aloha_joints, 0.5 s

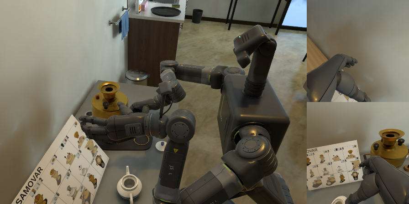R joints 83 27 -77 129 33 -92 134, 449 28 278, 29 63 -72, 90 -43 -1, 67, tips 15 -9 124, 15 103 125, 6 44 75, -10 40 66, -21 39 60. L joints 60 30 -1 133 31 -103 103, 491 243 515, 73 -64 -24, -66 -75 -1, 96, tips 15 12 123, 21 -106 124, 4 -106 125, -13 -107 122, -28 -104 102. Torso joints 247. Base. Camera 317 711 921, 6 -80 -60, -99 -12 6
[1.052, 0.530, -0.009, 2.319, 0.546, -1.793, 1.790, 1.00, 0.015, 0.012, 0.123, 0.021, -0.106, 0.124, 0.004, -0.106, 0.125, -0.013, -0.107, 0.122, -0.028, -0.104, 0.102, 1.443, 0.469, -1.340, 2.260, 0.572, -1.610, 2.347, 0.70, 0.015, -0.009, 0.124, 0.015, 0.103, 0.125, 0.006, 0.044, 0.075, -0.010, 0.040, 0.066, -0.021, 0.039, 0.060, 0.247, 0.000, 0.000, 0.000]

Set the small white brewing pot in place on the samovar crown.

[1.053, 0.530, -0.008, 2.319, 0.547, -1.793, 1.790, 1.00, 0.015, 0.012, 0.123, 0.021, -0.106, 0.124, 0.004, -0.106, 0.125, -0.013, -0.107, 0.122, -0.028, -0.104, 0.102, 1.255, 0.238, -1.605, 2.142, 0.207, -1.682, 2.545, 0.70, 0.015, -0.010, 0.124, 0.015, 0.103, 0.125, 0.006, 0.044, 0.075, -0.010, 0.040, 0.066, -0.021, 0.039, 0.059, 0.247, 0.000, 0.000, 0.000]
